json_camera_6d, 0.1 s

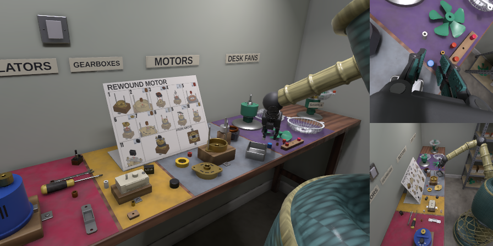R 430 50 1112, 24 61 76, 89 18 -43, 36. Camera 518, 2 -93 -35
{"arm": {"position": [0.430, 0.050, 1.112], "rotation": [0.398, -0.774, 0.492, 0.886, 0.185, -0.426], "gripper": 0.036}}

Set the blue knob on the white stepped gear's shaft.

{"arm": {"position": [0.441, 0.059, 1.119], "rotation": [0.362, -0.788, 0.498, 0.906, 0.172, -0.386], "gripper": 0.036}}
